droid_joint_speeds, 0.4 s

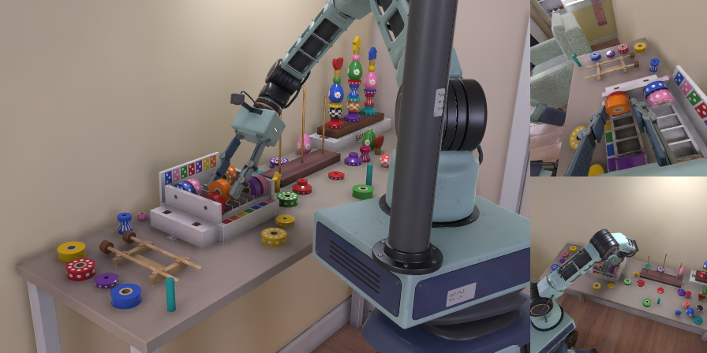R joints 24 56 27 89 19 62 51, 502 126 99, -27 65 -71, 92 38 0, 51. Torso joints 379. Base. Camera -613 630 591, 82 -44 -36, -47 -88 1

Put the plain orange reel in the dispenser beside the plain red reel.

[0.02, 0.11, 0.04, -0.02, -0.07, -0.07, 0.00, 0.66, 0.000, 0.000, 0.000, 0.000]
